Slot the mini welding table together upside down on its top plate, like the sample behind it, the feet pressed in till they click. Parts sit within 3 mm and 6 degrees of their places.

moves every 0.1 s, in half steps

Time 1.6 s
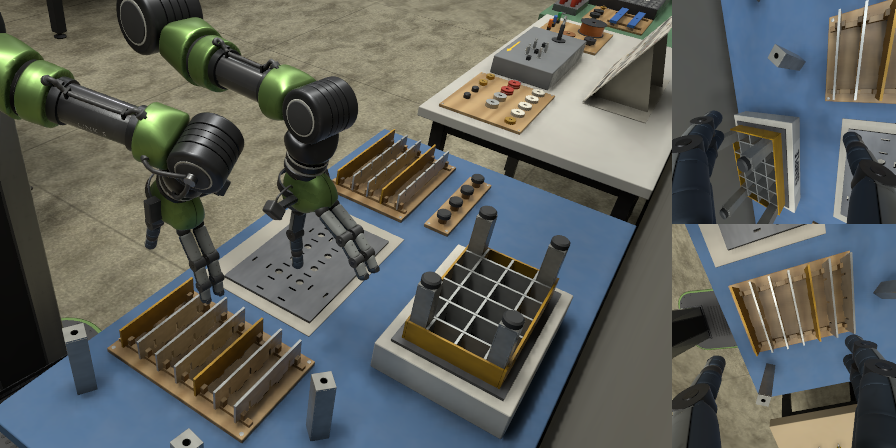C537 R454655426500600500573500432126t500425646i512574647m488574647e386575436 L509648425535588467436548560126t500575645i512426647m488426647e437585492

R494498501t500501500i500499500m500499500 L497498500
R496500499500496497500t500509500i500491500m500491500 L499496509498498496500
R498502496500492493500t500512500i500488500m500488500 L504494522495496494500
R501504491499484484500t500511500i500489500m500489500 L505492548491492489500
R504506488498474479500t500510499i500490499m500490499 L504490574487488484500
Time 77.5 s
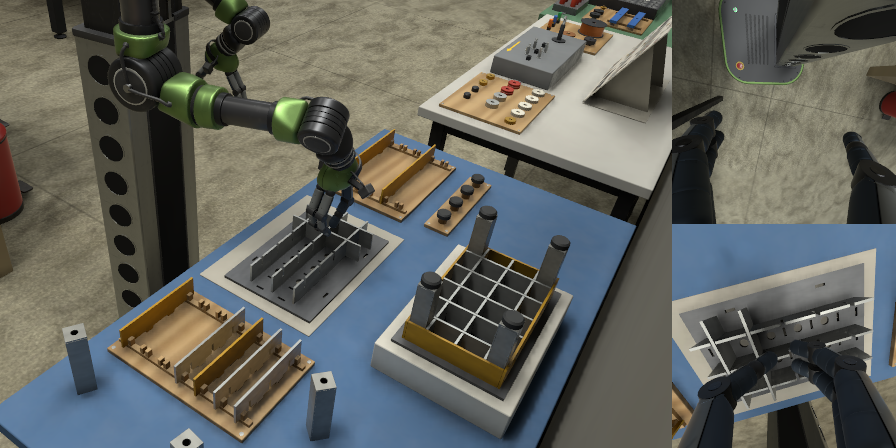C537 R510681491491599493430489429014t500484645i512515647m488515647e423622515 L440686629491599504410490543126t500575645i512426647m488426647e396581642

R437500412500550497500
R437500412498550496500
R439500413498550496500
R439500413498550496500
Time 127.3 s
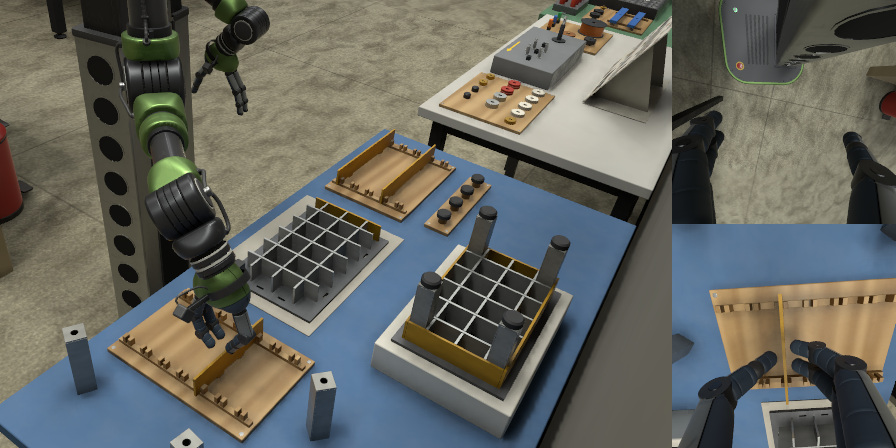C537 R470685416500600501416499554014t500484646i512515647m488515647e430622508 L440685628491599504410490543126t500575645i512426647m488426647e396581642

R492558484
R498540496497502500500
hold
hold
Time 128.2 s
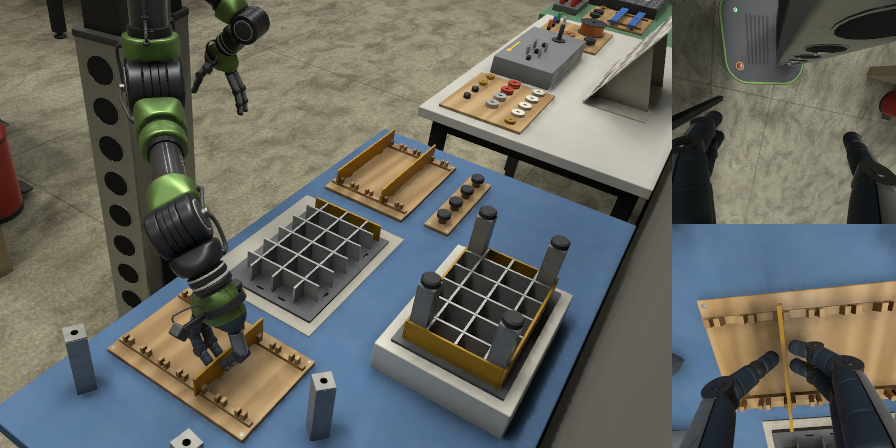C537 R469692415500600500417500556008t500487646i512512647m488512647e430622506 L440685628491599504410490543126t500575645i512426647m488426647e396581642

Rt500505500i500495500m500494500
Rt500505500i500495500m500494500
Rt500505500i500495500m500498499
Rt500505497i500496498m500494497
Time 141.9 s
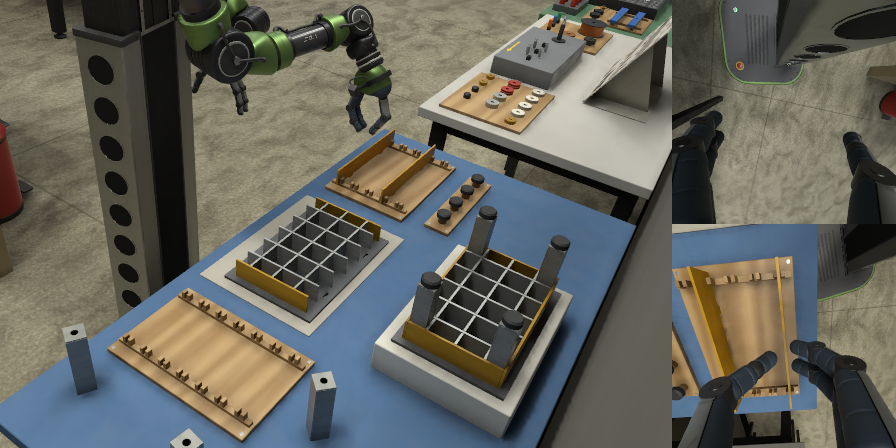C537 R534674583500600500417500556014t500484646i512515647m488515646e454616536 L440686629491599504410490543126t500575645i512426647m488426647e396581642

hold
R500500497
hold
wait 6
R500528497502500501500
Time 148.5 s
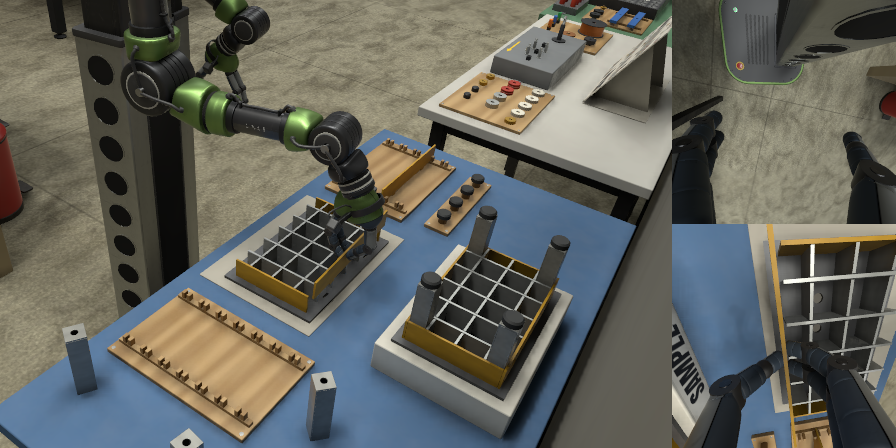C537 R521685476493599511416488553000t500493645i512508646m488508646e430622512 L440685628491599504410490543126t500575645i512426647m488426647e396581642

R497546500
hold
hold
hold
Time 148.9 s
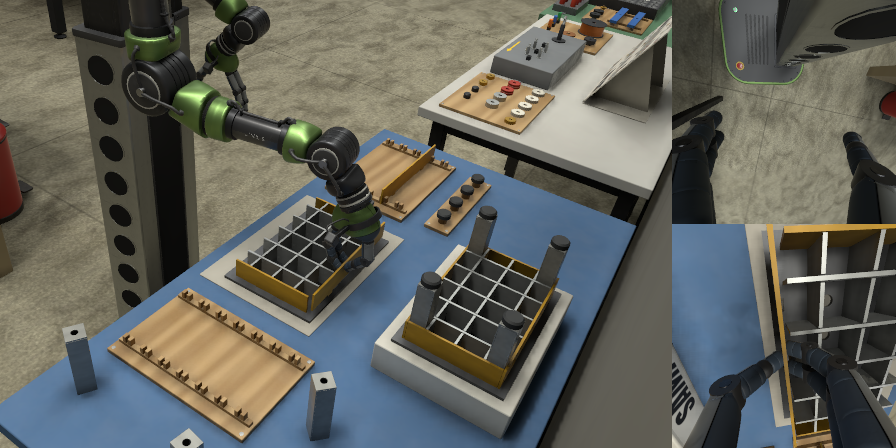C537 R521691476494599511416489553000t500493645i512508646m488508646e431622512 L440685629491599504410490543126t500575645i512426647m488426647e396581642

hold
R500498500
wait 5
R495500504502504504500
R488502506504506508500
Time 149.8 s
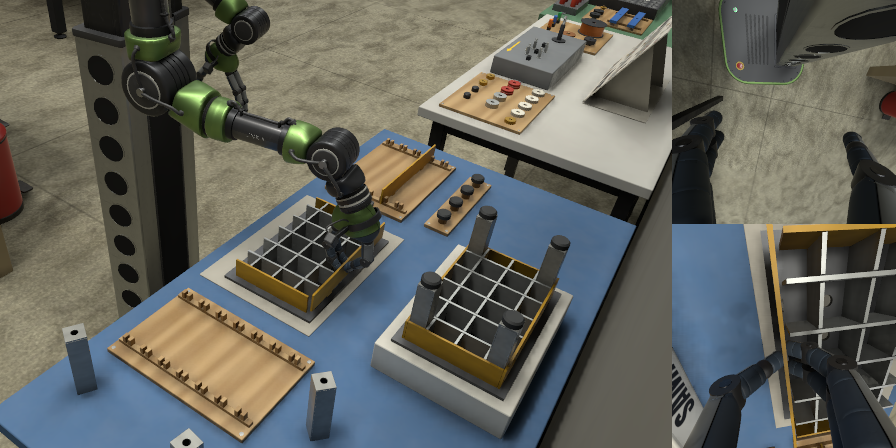C537 R520691476493599511417488554000t500493645i512508646m488508646e431622512 L440686629491599504410490543126t500575645i512426647m488426647e396581642

R488506506t500524486
R492506504
R497506500498500499500
R500504500496500495500
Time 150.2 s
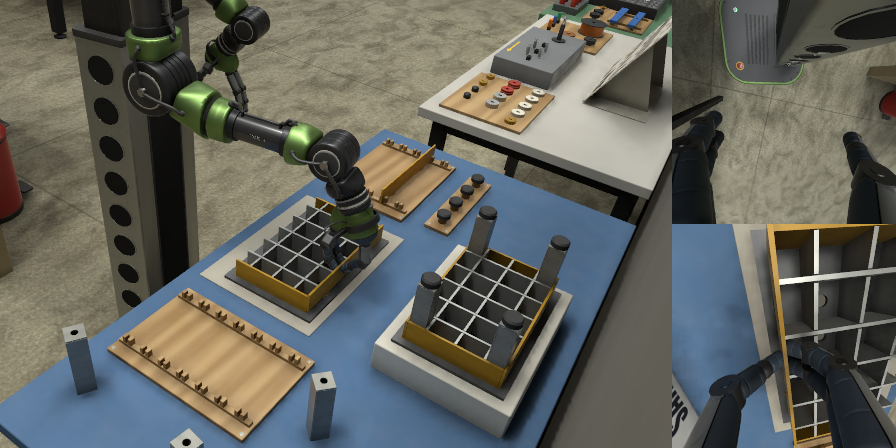C537 R519693476491599512418486555000t500494645i512508646m488508646e431622512 L440686628491599504410490543126t500575645i512426647m488426647e396581642

R501500498494500491500
R504498498494500488500
R504498498496500492500
R503498500501500498500
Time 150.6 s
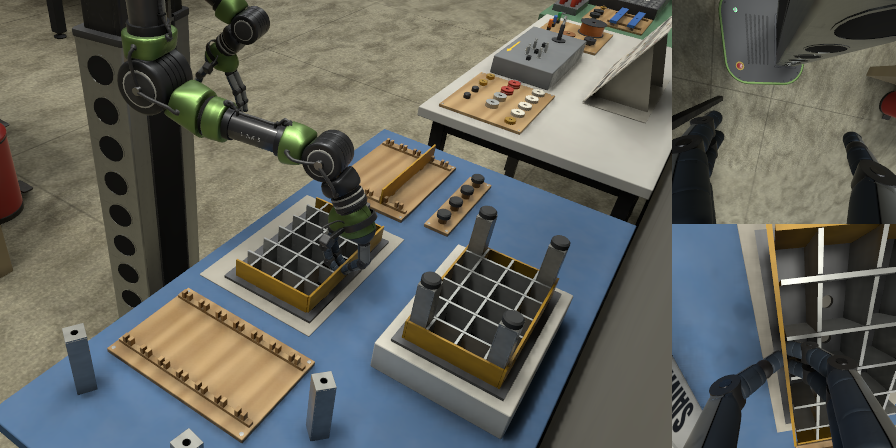C537 R520693476496599509417491556000t500494645i512508646m488508646e429622513 L440686629491599504410490543126t500575645i512426647m488426647e396581642

R499500502502500504500
R499502502504500505500t500523486i500478488m500477487
hold
hold
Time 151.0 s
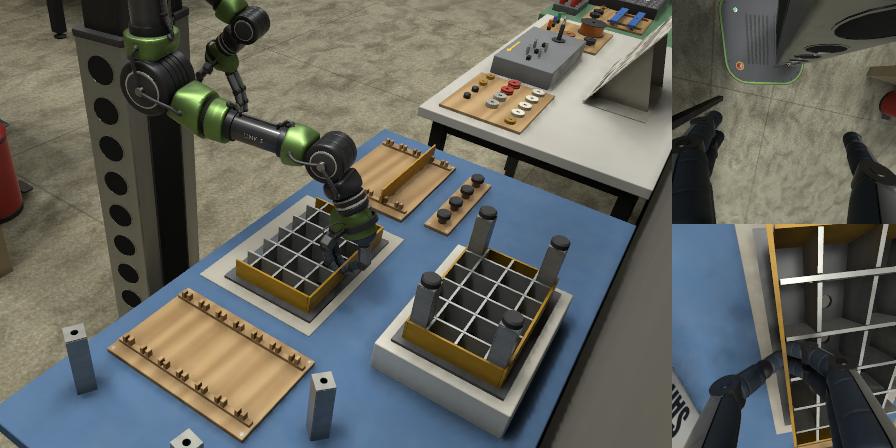C537 R519693476493599511418488556000t500493645i512508646m488508646e430622513 L440685628491599504410490543126t500575645i512426647m488426647e396581642

hold
R499498502
hold
hold
R499498504
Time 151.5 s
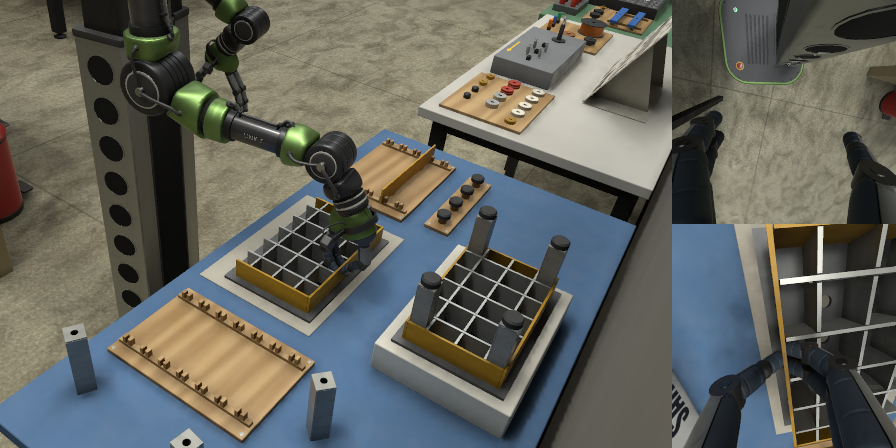C537 R519693476493599511418488556000t500493645i512508646m488508646e430622513 L440686629491599504410490543126t500575645i512426647m488426647e396581642

hold
hold
hold
R500502503t500518491i500484492m500482491
R500504503t500506498i500494498m500494498
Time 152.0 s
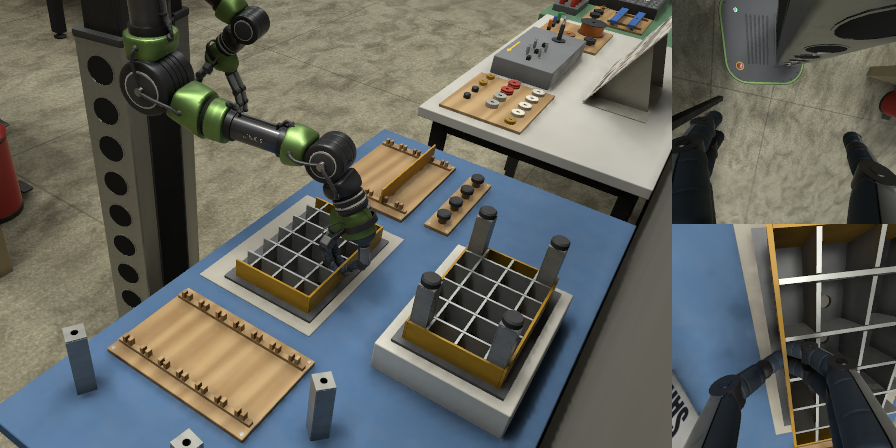C537 R519694476493599511418488556000t500493645i512508646m488508646e430622513 L440685628491599504410490543126t500575645i512426647m488426647e396581642

Rt500499500i500501500m500501500
R500502503t500498500i500502500m500502500
R500494503t500497500i500503500m500503500
R500480503t500496500i500504500m500504500
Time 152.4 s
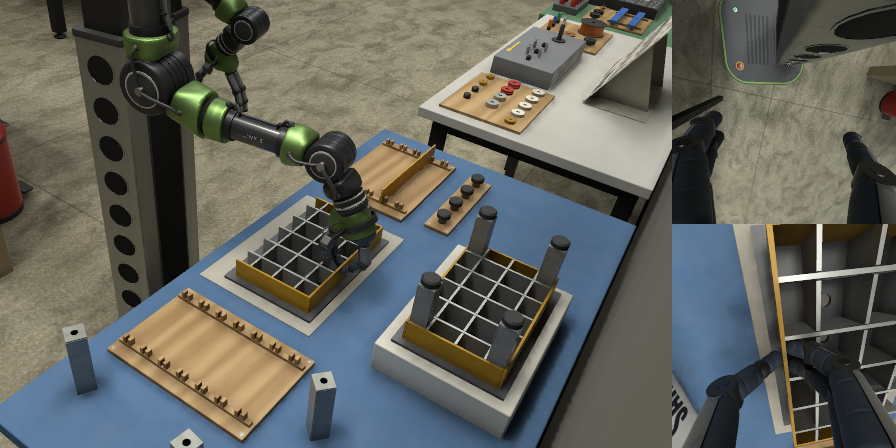C537 R519693477493599511418488556004t500490645i512511646m488511647e430622513 L440686629491599504410490543126t500575645i512426647m488426647e396581642

R500450503t500493500i500505500m500505500
R503426510m500503500
R517426542498500499500m500502500
R534444577t500499500
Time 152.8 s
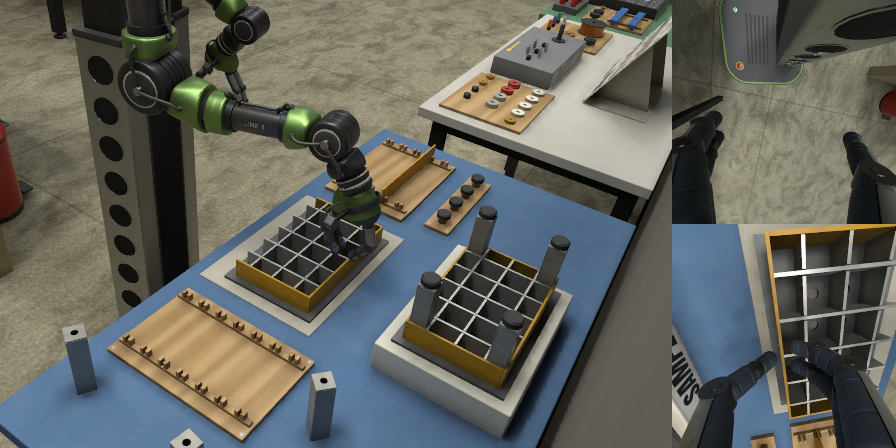C537 R521683480494599510418489556014t500484645i512515646m488515647e429622513 L440686629491599504410490543126t500575645i512426647m488426647e396581642

R548468609496500499500
R556484625496500499500
R559494632497500498500
R561498636497500498500
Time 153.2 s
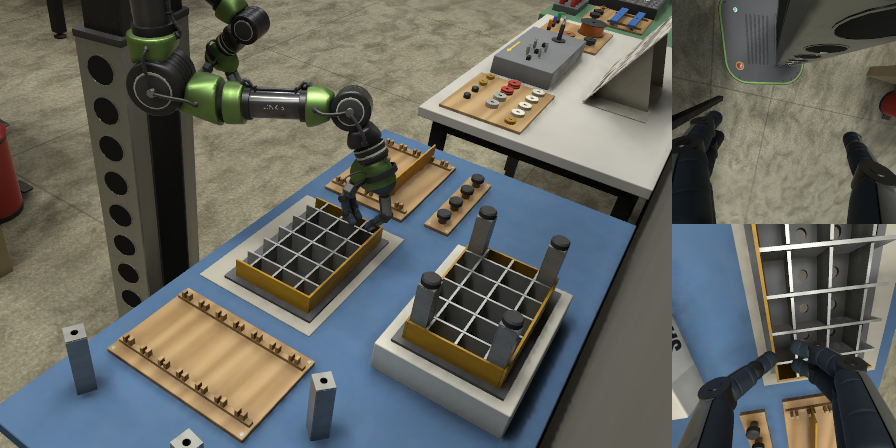C537 R529680499494600508418491556014t500484645i512515646m488515647e432622513 L440686629491599504410490543126t500575645i512426647m488426647e396581642

R558500636498500496500
R561500636496500495500
R559500635496500495500
R559498635
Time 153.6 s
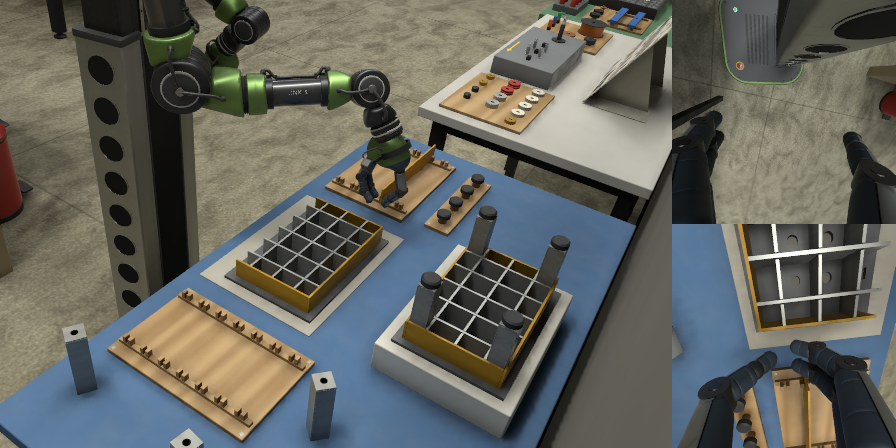C537 R539680521497600505417494556014t500484645i512515646m488515647e440622515 L440686629491599504410490543126t500575645i512426647m488426647e396581642

R559498635497500498500
R559498635497500498500
R559498635495500497500
R558498636
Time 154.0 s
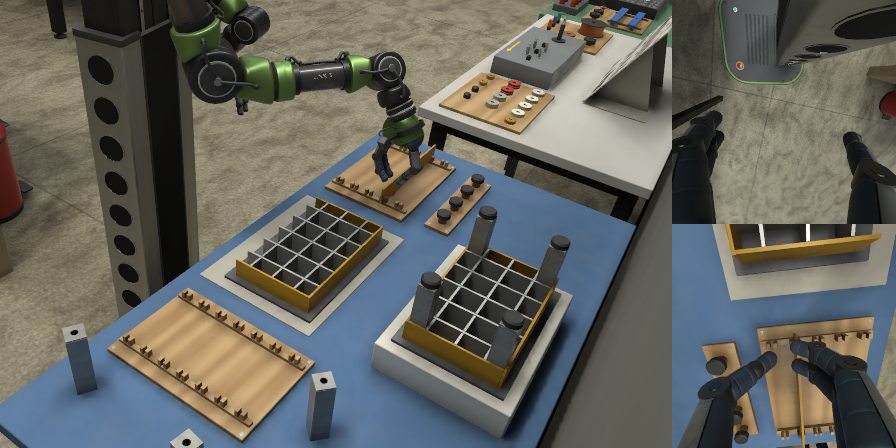C537 R549680543498600502417497556014t500484645i512515646m488515647e453619522 L440686629491599504410490543126t500575645i512426647m488426647e396581642

R558500636496500495500
R555504630
R546524605498500496500
R531546574
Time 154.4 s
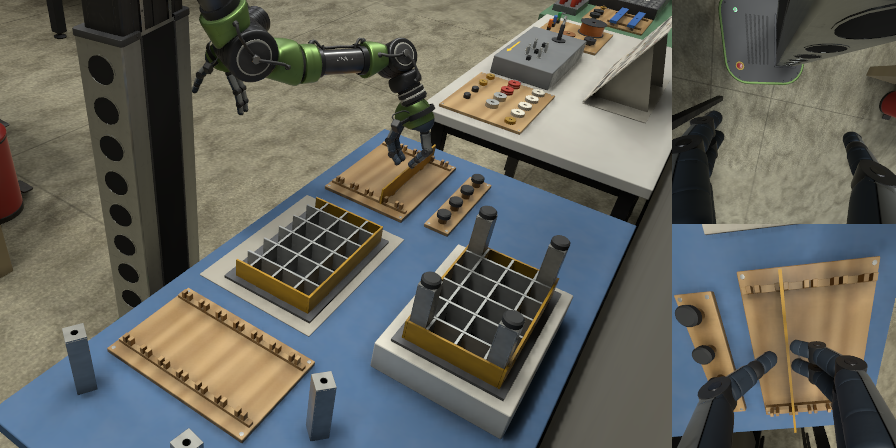C537 R558682563500600500417499556014t500484645i512515646m488515647e466612533 L440686629491599504410490543126t500575645i512426647m488426647e396581642

R516558540
R506556516
R499538504
R498520499
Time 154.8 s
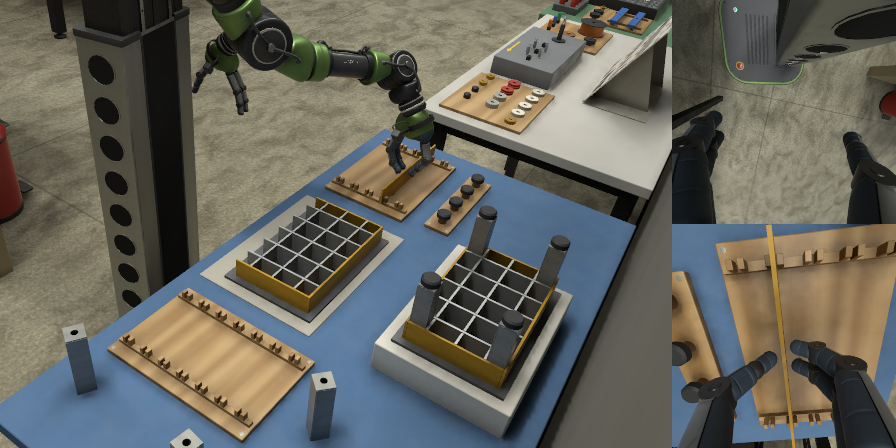C537 R559691566500600500417500556014t500484645i512515646m488515647e472608537 L440686629491599504410490543126t500575645i512426647m488426647e396581642

hold
hold
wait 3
R500498497
R499498494
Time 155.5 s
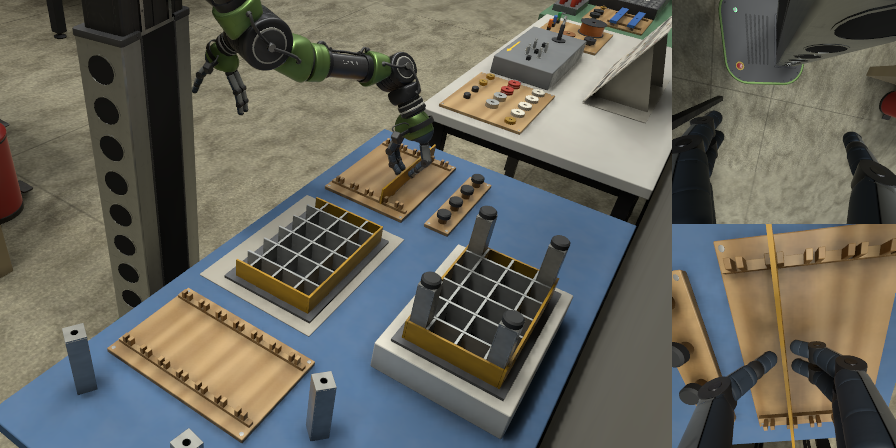C537 R559691566500600501417500556014t500484645i512515646m488515647e472608537 L440686629491599504410490543126t500575645i512426647m488426647e396581642

hold
hold
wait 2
Rt500505500i500496500m500495500
hold
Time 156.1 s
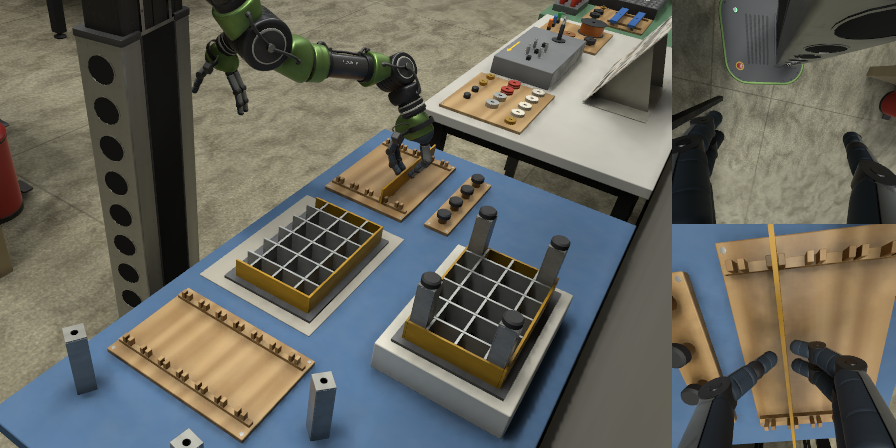C537 R559691566500600501417500556013t500485645i512515646m488514647e472608537 L440686629491599504410490543126t500575645i512426647m488426647e396581642

Ri500496500m500495500
Rt500505500i500495500m500495500
Rt500505500m500495500
Rt500505500i500495500m500494500
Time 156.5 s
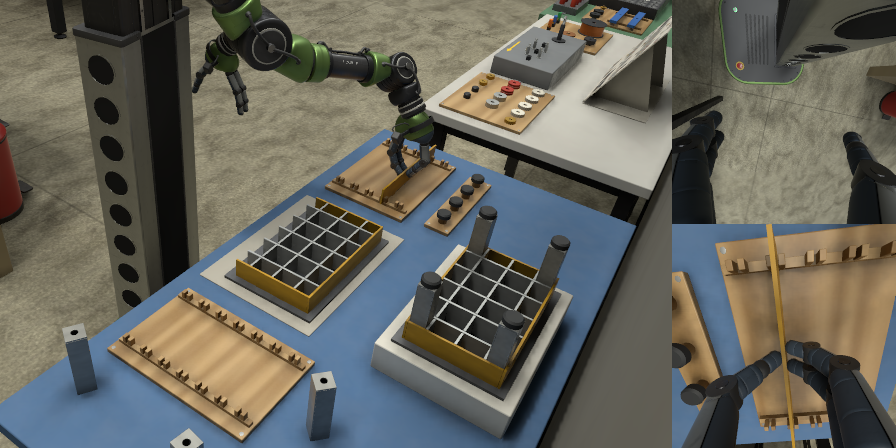C537 R559691566500600501417500556002t500490646i512510647m488509647e472608537 L440686629491599504410490543126t500575645i512426647m488426647e396581642

Rt500499500i500498500m500499499
Rt500510495i500493497m500491496
Rt500520488i500485492m500484491
Rt500528483i500480489m500478488
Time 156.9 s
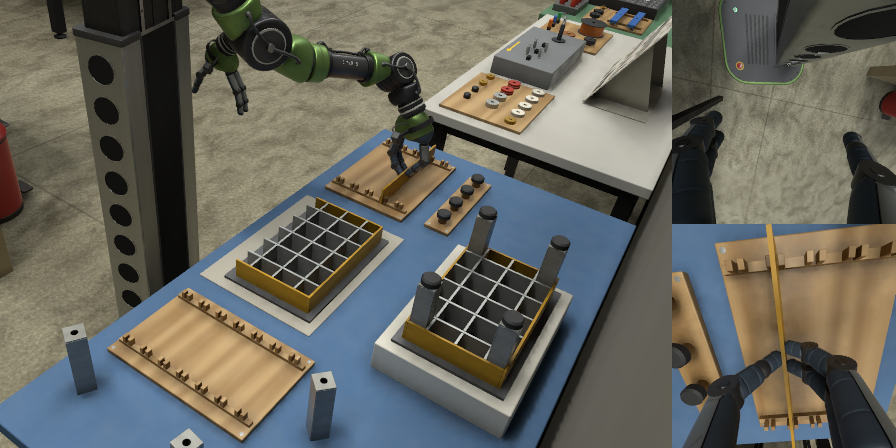C537 R559691566500600501417500556000t500492645i512508646m488508647e472608537 L440686629491599504410490543126t500575645i512426647m488426647e396581642

Rt500526484
Rt500525485
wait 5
R500496500
R500478500
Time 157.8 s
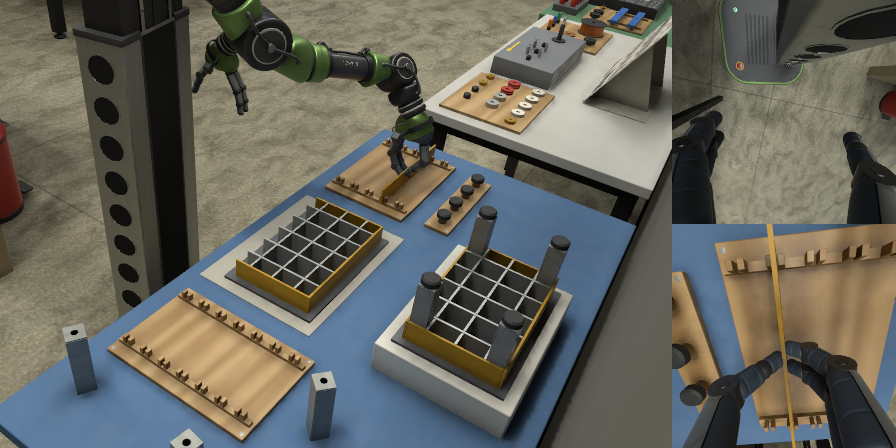C537 R559691566500600501417499556000t500493644i512508646m488508646e472608537 L440686629491599504410490543126t500575645i512426647m488426647e396581642

R500450500
R495420497
R491402491
R470410474
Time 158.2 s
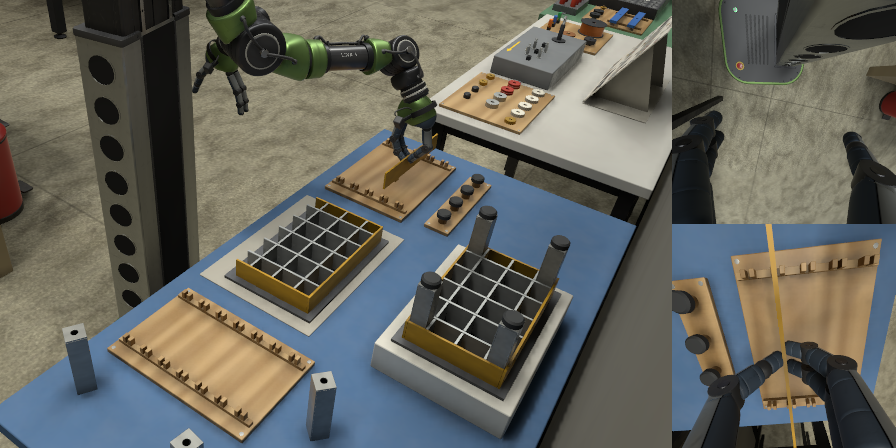C537 R559680565500600500417500556000t500493644i512507646m488508647e469610536 L440686629491599504410490543126t500575645i512426647m488426647e396581642

R439438447502498501500
R409468424503498502500
R392488410505498503500
R389494404
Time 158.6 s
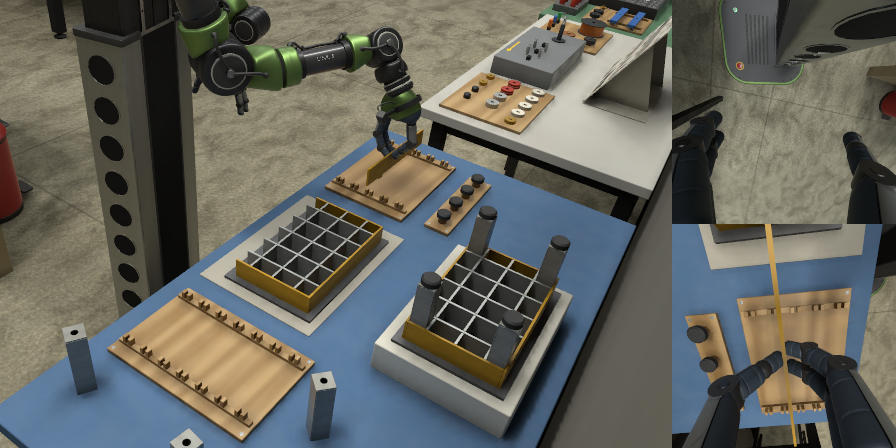C537 R545674554499600502417498556000t500493644i512507646m488508647e456617527 L440686629491599504410490543126t500575645i512426647m488426647e396581642

R389496404505500503500
R389498404505500503500
R389498404
R389498404505498503500
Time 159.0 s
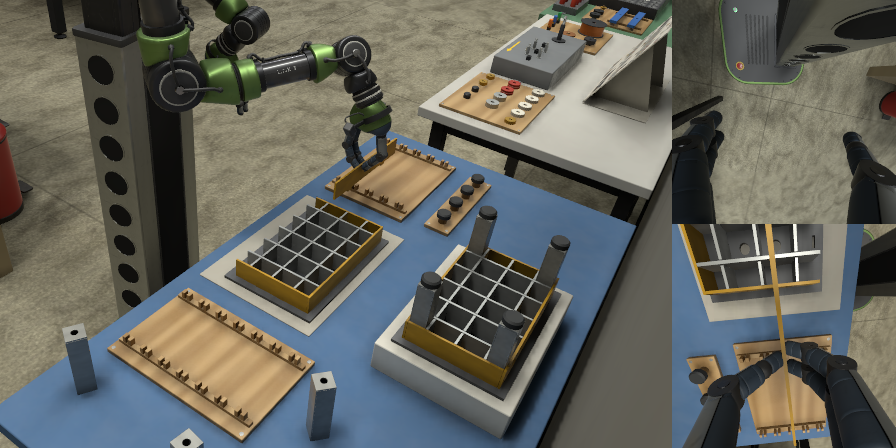C537 R530674541498600504417496555000t500493644i512507646m488508647e436622517 L440686629491599504410490543126t500575645i512426647m488426647e396581642

R389498404
R389498404505498503500
R388498406
R388498406505500503500
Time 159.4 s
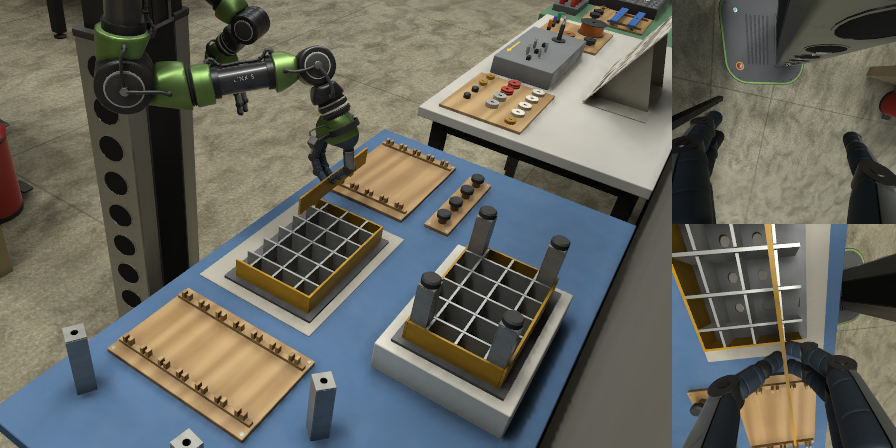C537 R510674523496600507416493554000t500493644i512507646m488508647e416622511 L440686629491599504410490543126t500575645i512426647m488426647e396581642

R388498406
R389498404505500503500
R389498404
R401510415503500502500
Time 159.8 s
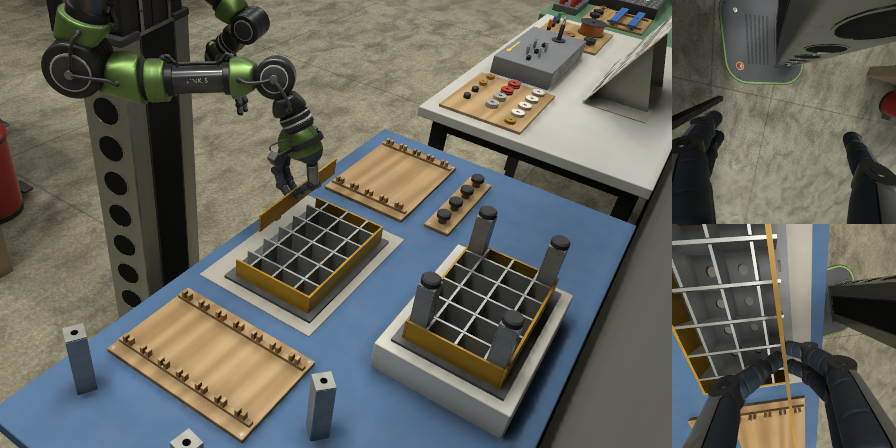C537 R492674508494599510417490554000t500493644i512507646m488508647e396617513 L440686629491599504410490543126t500575645i512426647m488426647e396581642

R418530432
R446552455502500501500t500524486i500480490m500477488
R471568475
R488570489
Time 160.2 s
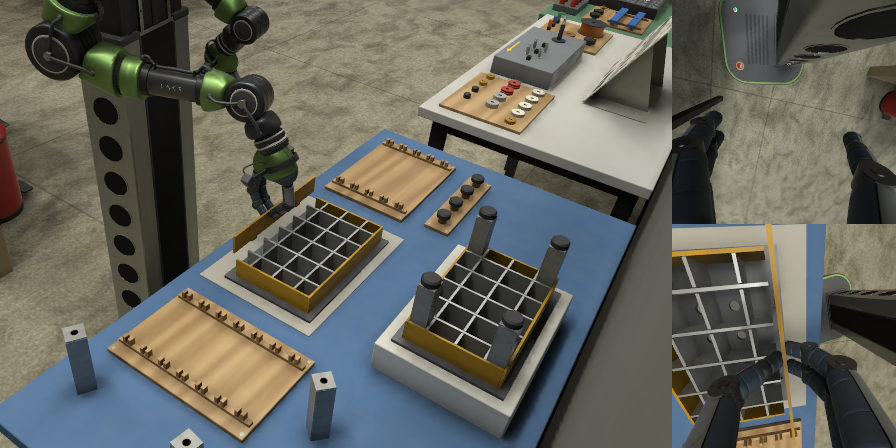C537 R483682501494599511417489554000t500493644i512507646m488508647e388613522 L440686629491599504410490543126t500575645i512426647m488426647e396581642

R498566496
R501548498
R501528498
hold
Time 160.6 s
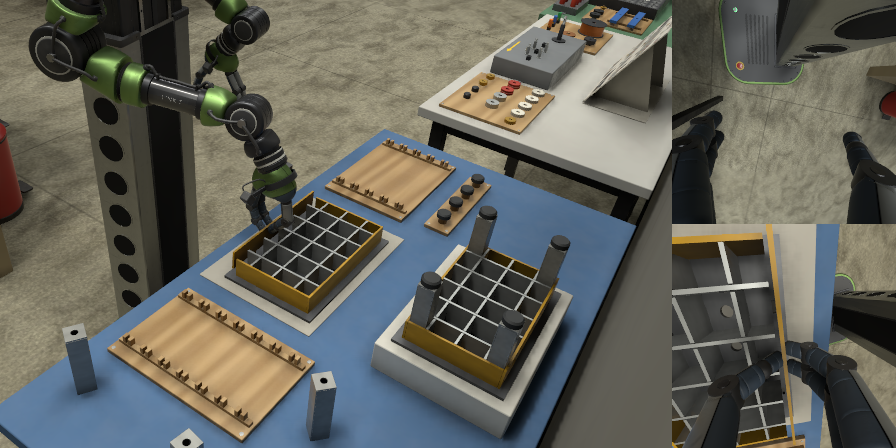C537 R483690500494599510417489554000t500493644i512507646m488508647e389614522 L440685629491599504410490543126t500575645i512426647m488426647e396581642

R500502500
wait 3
R502498501
R503498502
hold
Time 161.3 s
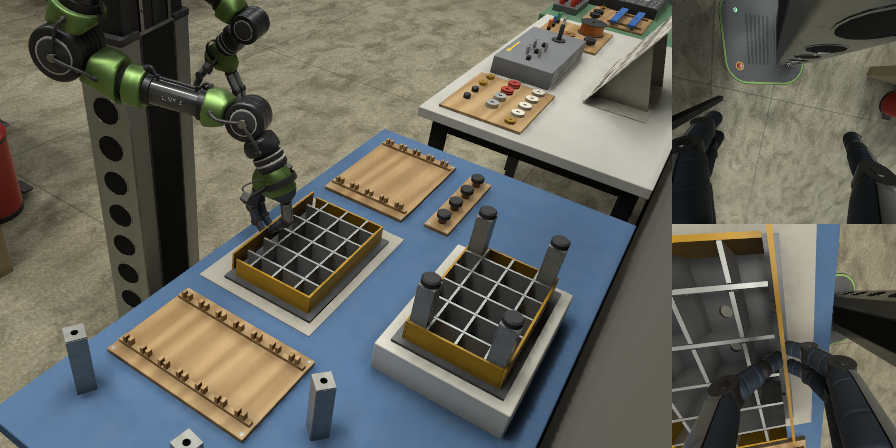C537 R483690500494599510417489554000t500493644i512507646m488508647e389614522 L440686629491599504410490543126t500575645i512426647m488426647e396581642

hold
hold
R507502497499500494500
R509506494500502490500
R509508494
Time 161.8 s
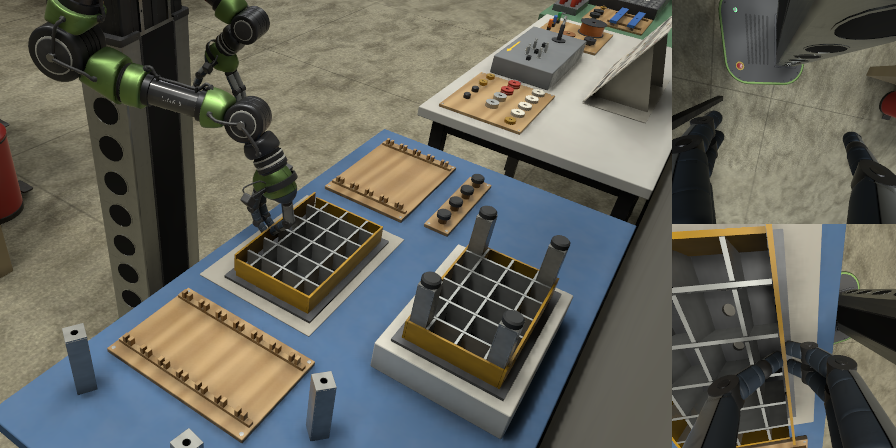C537 R484691500497599510417492554000t500493644i512507646m488508647e389614522 L440686629491599504410490543126t500575645i512426647m488426647e396581642

R505508496
R503506500502500501500
R500504500504500505500
R499502502508500510500
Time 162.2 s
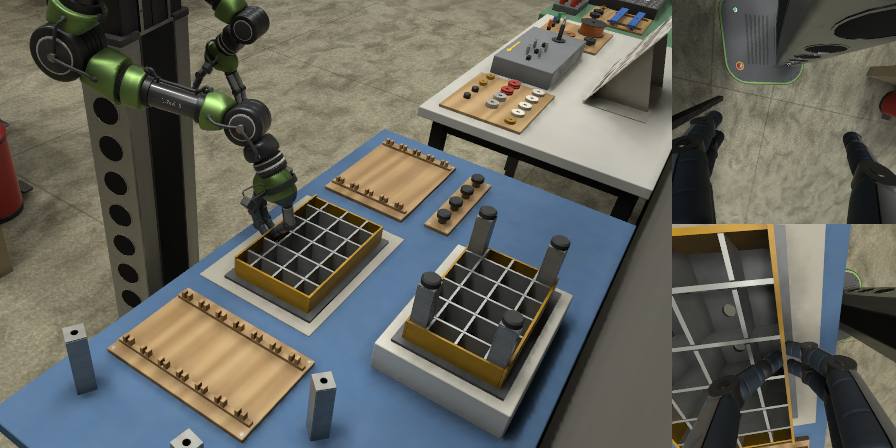C537 R484692500496599511417491555000t500493644i512507646m488508647e390614522 L440686629491599504410490543126t500575645i512426647m488426647e396581642

R496502502508500513500
R498502503505500506500
R499504502500500500500
R500504500496500495500t500523487i500480489m500477487
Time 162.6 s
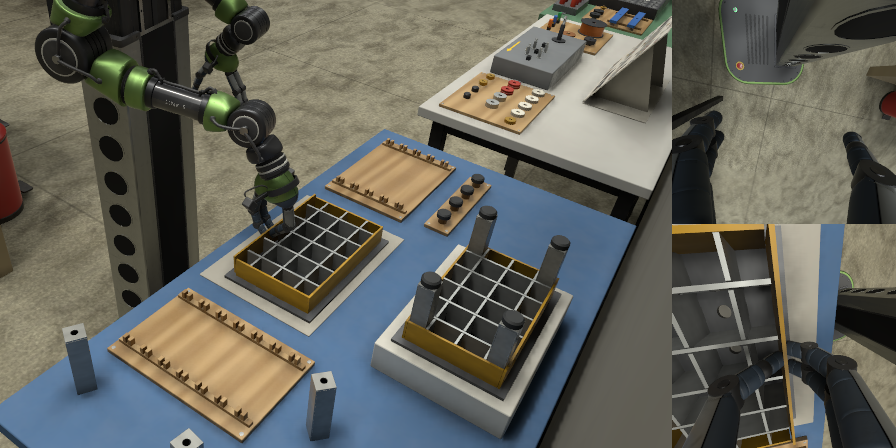C537 R483692500493599513417487555000t500493644i512508646m488508647e392615522 L440686629491599504410490543126t500575645i512426647m488426647e396581642

R503506500496500495500
R503506500498500496500
hold
hold
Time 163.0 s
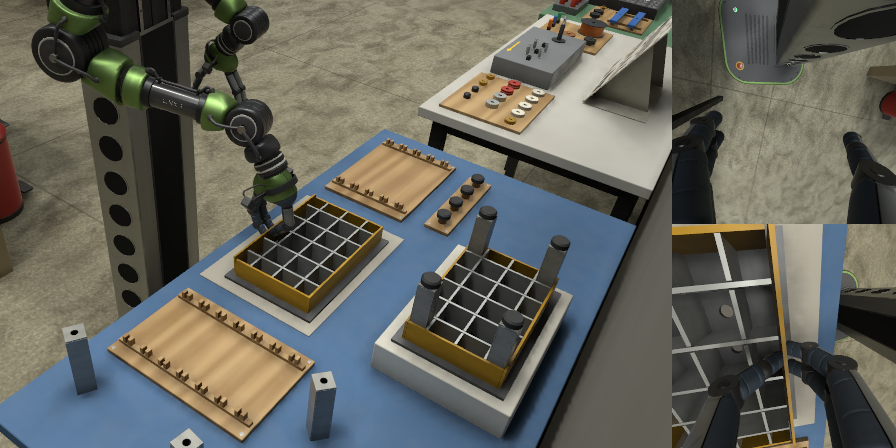C537 R484692500495599511417490555000t500493644i512508646m488508647e391614522 L440686629491599504410490543126t500575645i512426647m488426647e396581642

hold
R503500500
R504496498
R504494498498500496500
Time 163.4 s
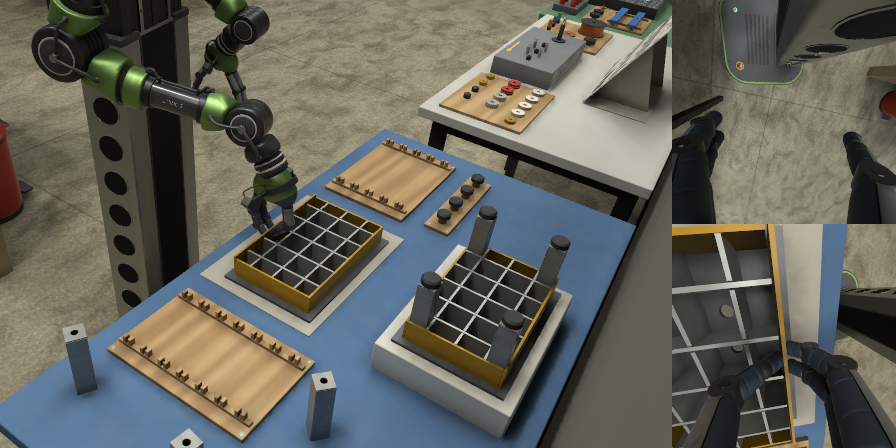C537 R484692500495599512417489555000t500493644i512508646m488508647e391614522 L440686629491599504410490543126t500575645i512426647m488426647e396581642

R506492499495500494500
R504496498
R504500498
R503504500502500501500t500522487m500476486
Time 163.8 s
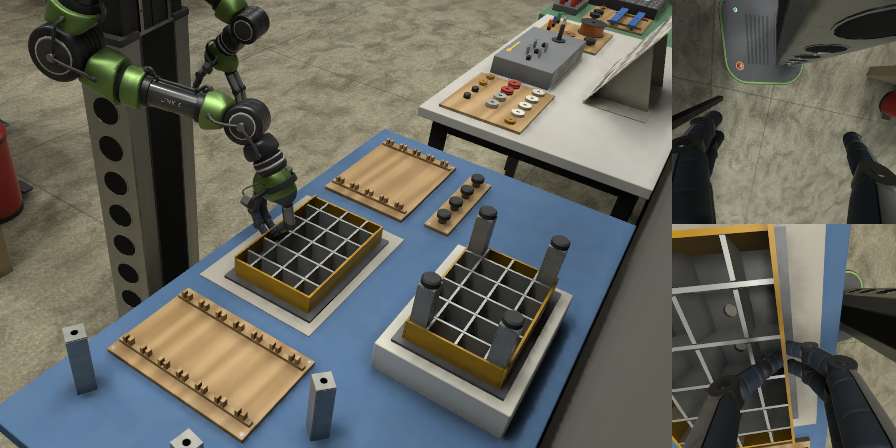C537 R484692500497600509417493555000t500493644i512508646m488508647e389614522 L440685629491599504410490543126t500575645i512426647m488426647e396581642

R502504501504500505500
R499502502508500510500
R498502503509500511500
R497502500505500506500
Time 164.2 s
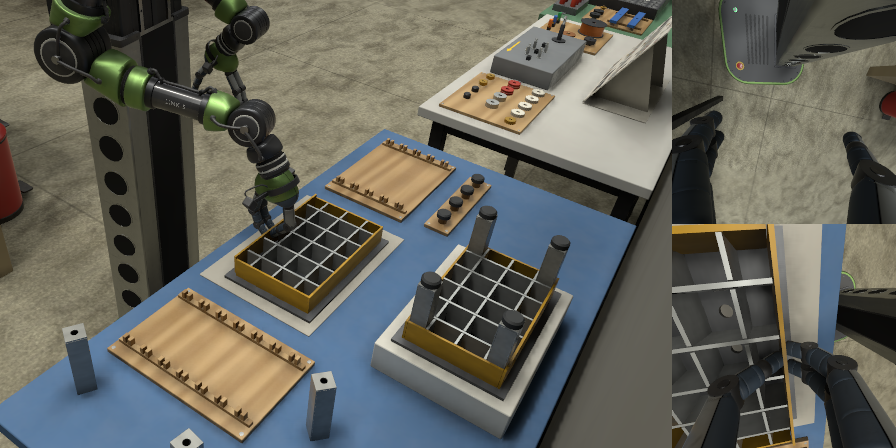C537 R484692500493599513417487555000t500493644i512508646m488507647e392615522 L440686629491599504410490543126t500575645i512426647m488426647e396581642

R500502500501500498500
R501504498496500495500
R503504500496500495500
hold
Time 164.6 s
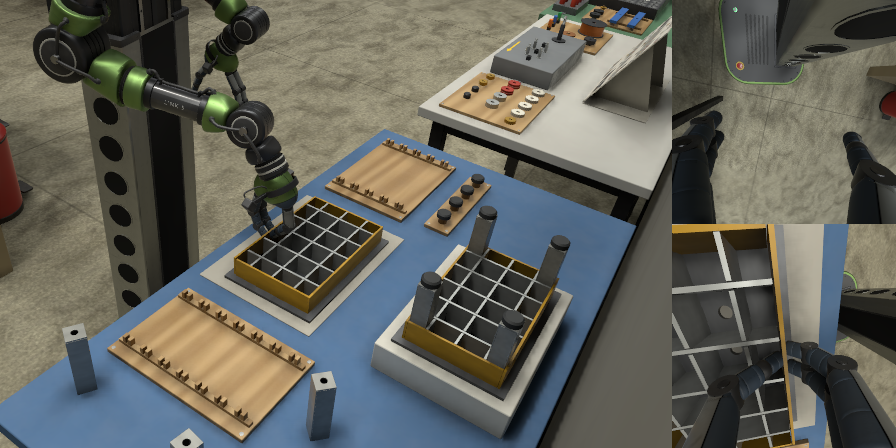C537 R484693500494599511417489555000t500493644i512508646m488507647e391615522 L440686629491599504410490543126t500575645i512426647m488426647e396581642

R503500500500500497500
hold
hold
hold
R503502500t500517491i500485492m500481490
